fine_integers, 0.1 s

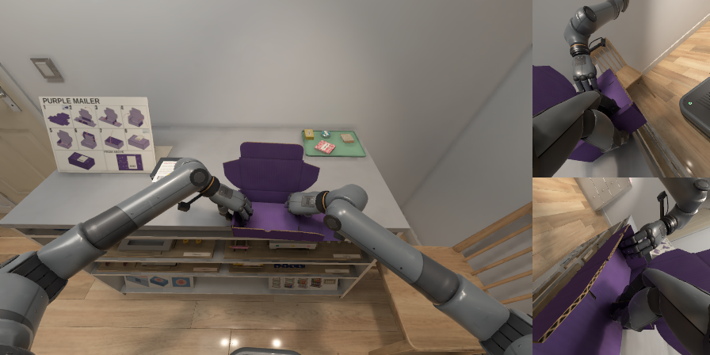R 542 -74 872, 45 5 -89, 10 99 10, 0, tips 16 37 124, 24 50 125, 6 51 123, -13 50 121. L 493 129 880, -1 0 -100, 2 100 0, 17, tips 17 -41 122, 26 -74 124, 6 -75 124, -15 -74 121. Base. Camera 125 6 1450, 71 4 -71, 5 -100 0
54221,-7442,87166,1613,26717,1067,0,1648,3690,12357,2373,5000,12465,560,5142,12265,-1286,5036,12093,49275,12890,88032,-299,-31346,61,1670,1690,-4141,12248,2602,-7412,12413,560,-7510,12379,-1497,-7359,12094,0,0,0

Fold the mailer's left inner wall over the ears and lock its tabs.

54286,-7663,85024,1574,26925,874,0,2015,6408,11187,2291,3412,11727,560,4888,12114,-1302,4770,11948,49697,12700,88056,-312,-31309,104,132,2022,-6302,11247,2603,-6625,12225,560,-7221,12338,-1597,-7166,12007,1,2,0
